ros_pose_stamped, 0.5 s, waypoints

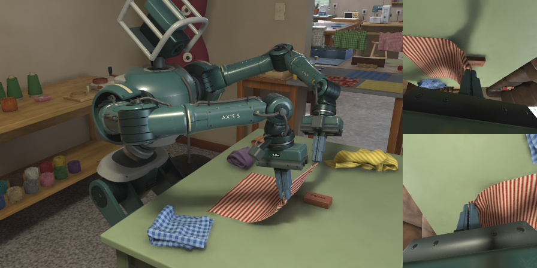R 562 -198 905, 15 3 -99, -99 0 -15, 2. L 558 49 901, 11 -58 -81, 99 -3 16, 2. Base. Camera 849 -977 1362, -52 78 -35, 83 55 -2
right_pose: {position: {x: 0.5616, y: -0.1985, z: 0.9050}, orientation: {x: -0.704, y: 0.705, z: -0.045, w: 0.064}}
right_gripper: {position: 0.0019}
left_pose: {position: {x: 0.5579, y: 0.0490, z: 0.9011}, orientation: {x: 0.698, y: 0.647, z: -0.162, w: 0.263}}
left_gripper: {position: 0.0016}
base: {forward: 0.0000, left: 0.0000, turn_left: 0.000}

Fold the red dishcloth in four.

right_pose: {position: {x: 0.5247, y: -0.1999, z: 0.9036}, orientation: {x: -0.706, y: 0.705, z: -0.038, w: 0.055}}
right_gripper: {position: 0.0002}
left_pose: {position: {x: 0.5183, y: 0.0490, z: 0.9069}, orientation: {x: 0.701, y: 0.657, z: -0.151, w: 0.234}}
left_gripper: {position: 0.0002}
base: {forward: 0.0000, left: -0.0002, turn_left: 0.000}
